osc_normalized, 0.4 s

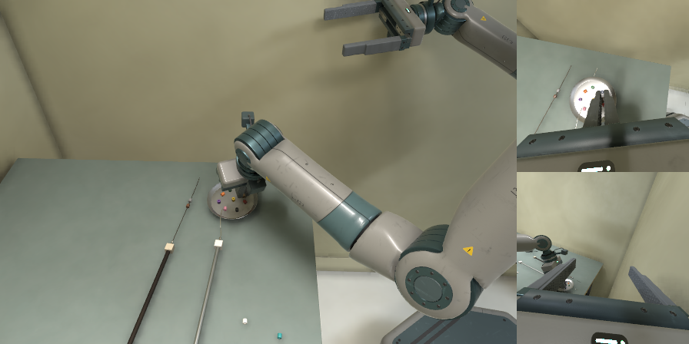R 625 121 318, 40 91 -7, 91 -39 13, 128. L 574 406 30, 45 -12 -88, -24 -97 1, 7. Camera 0 745 712, 61 -40 -68, -55 -83 0

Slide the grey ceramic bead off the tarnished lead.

[0.000, 0.000, 0.000, 0.000, 0.000, 0.000, -1.00, 0.000, -0.001, 0.003, 0.000, 0.000, 0.000, 0.66]
